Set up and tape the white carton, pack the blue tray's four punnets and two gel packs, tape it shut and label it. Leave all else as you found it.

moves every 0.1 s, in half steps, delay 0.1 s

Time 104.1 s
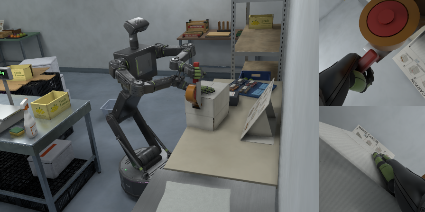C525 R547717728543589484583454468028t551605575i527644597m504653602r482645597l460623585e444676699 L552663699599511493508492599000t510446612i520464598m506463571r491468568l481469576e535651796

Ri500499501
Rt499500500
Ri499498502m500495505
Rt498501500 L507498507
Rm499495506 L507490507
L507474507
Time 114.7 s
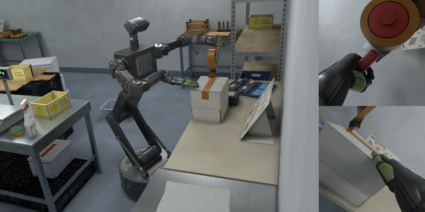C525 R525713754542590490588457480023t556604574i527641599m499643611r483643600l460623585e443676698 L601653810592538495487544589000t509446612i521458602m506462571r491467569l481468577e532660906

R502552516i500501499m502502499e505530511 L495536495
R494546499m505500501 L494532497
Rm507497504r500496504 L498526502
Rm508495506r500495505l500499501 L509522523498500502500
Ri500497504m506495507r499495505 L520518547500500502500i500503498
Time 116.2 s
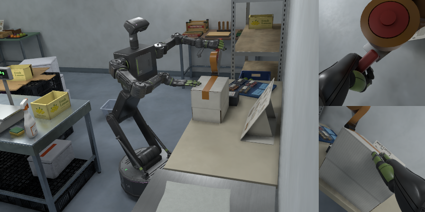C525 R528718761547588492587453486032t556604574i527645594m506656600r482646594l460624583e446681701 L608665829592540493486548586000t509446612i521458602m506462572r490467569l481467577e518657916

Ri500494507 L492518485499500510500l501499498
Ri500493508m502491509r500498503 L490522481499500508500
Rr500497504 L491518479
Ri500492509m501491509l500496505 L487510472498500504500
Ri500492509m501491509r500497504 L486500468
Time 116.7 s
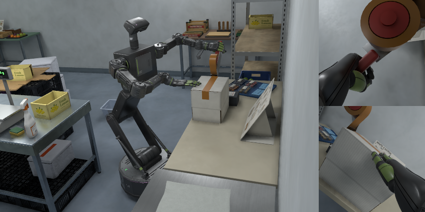C525 R528718761546588492587453486032t556604574i527645594m506655599r482646594l460624583e446681701 L606670825590543494484547587000t509446612i521457602m506462571r490466569l480466576e521658915

Ri500492509m501491509r501497504l500496505 L487498474
Ri500492509m501491509r501497504l500496505 L490496485
Rm501491510r501497504l501496505
Ri501492509m501490510r501497504 Lr499499497
Rr501497505 L495500493
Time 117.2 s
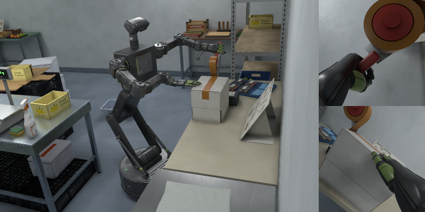C525 R528718761547588492587452486031t556604574i526644596m505654601r482645596l460623585e446681701 L605670822590542495484545588000t509446612i521458602m506462572r490466569l480466577e523658913

Rr501499503 L495516491
Ri501493507m500490510r501497505 L495534491r500498497
Rm500491510r501498503l500497503 L495536491
Rr501496504 L495528493
Ri501492508r501497503 L498516502
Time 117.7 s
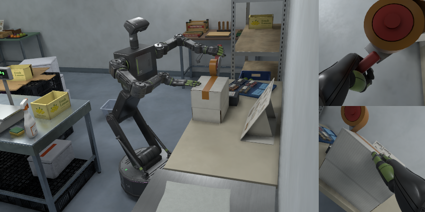C525 R528718761547588492587452486030t556604574i527644596m505653602r482646597l460623585e446681701 L605676821591542494484545588000t509446612i521458602m506462572r490466569l480466577e524659913

Rl501497504 L502506514
L513500540
Rr501496504 L523494561
Rm499490510l501495505 L523480557i500502499
Ri500492508l501494506 L514462536
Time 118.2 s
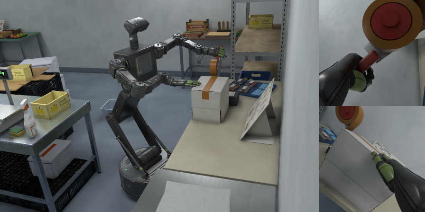C525 R528718761547588492587452486030t556604574i527644596m506654602r483645597l460623585e446681701 L608679829590543493484547587000t510445612i521458602m506462572r490466569l480466577e519658916

Rr500496504l501495505 L507434521
Ri500492508m499491509l500497502 L506410513500500502500
L503392508502498500500e490448497
Rl500498502 L498384500502500500500e493448493
Rm499491509r501496505 L496410498e495460493
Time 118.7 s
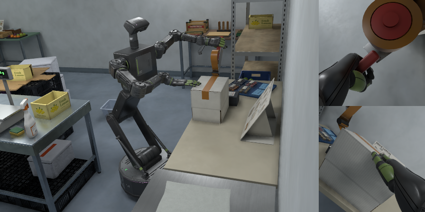C525 R528718761547588492587452486030t556604574i527643597m505653602r482645597l460622585e446681701 L611660836590543495484546587000t510445612i521458602m506462572r490466569l480466577e514649917

L497458496
Rr501496504l501497503 L500490498498500502500
Rl501498503
Ri501493508m499491508
Rr501496505 Le500506502
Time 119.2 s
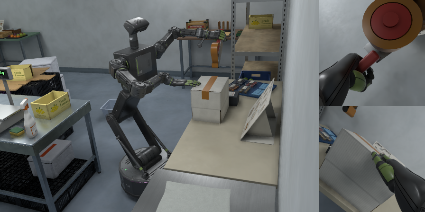C525 R528718761547588492587452486029t556604574i526643597m505653602r482645597l460622585e446681701 L611649836590542495484545588000t510445612i521458602m506462572r490466569l480466577e514643917

Rm499492508r501496505l501498502 Le506524503
Ri501494507m499491509l501497503 Le508530503
Rl501497502 Le508528501
Ri501493507 Le508530501
Ri501492508m498491510 Le508528499
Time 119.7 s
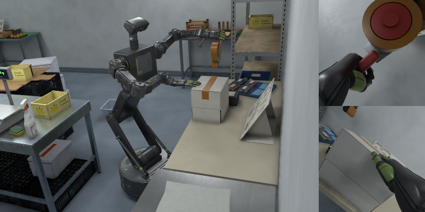C525 R528718761547588492587452486030t556604574i527644597m505653602r482645597l460623585e445681701 L611649836591542495484545588000t510445612i521458602m506462572r490466569l480466577e515649917

Ri501493507l500498502 L497496496e508528499
Ri501493506l500499502 Le508530499
Rm499491509 Le506522499
Ri501492507 Le506520499
Ri501491508l501497503 Le508524499
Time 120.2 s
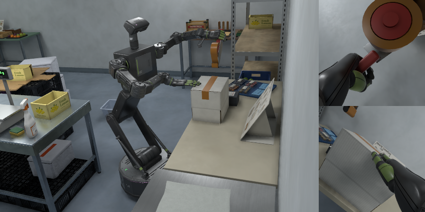C525 R528718761547588492587452486030t556604574i527644596m504654602r482645597l460623585e445681701 L610649836591542495484545588000t510445612i521458602m506462572r490466569l480466577e518657917

Ri501493507 Le508524499
Le508520497
Rr501495505l501497504e502502500 Le506520497
Rl501498503
Ri501494507m498491509l501497504
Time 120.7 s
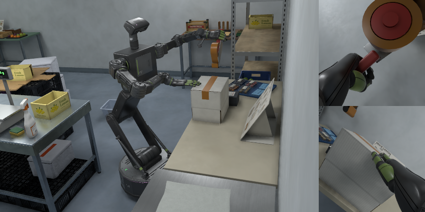C525 R528718761547588492587452486030t556604574i527643596m505653602r482645597l460623585e446681701 L610649836590542495484545588000t510445612i521458602m506462572r490466569l480466577e519663916

Rl501498503
Ri501493508
Ri501492508l501497503
Rl501495505
R497514496i501492508m498491508 L504494480495502511500
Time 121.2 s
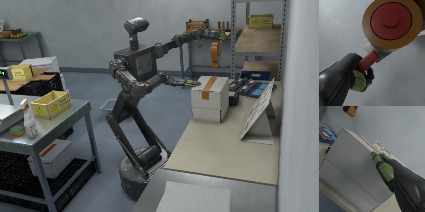C525 R528718761547588492587452486030t556604574i527644597m504653602r482645597l460623586e446681701 L610649836591542495484545588000t510445612i521458602m506462572r490466569l480466577e519663916

R494496497l500498502 L516490454485504524500
R495474495i501493508r501496505l500499501 L525488430478504534500
R497452496m498492507r501497504e510454497 L528488423473502537500
R493448489i501496504m499495504r500502499l500502498 L526486421473502539500
R484462480500502502500i499504496m501504497r499504496l500502497 L524482420473502543500e557474432
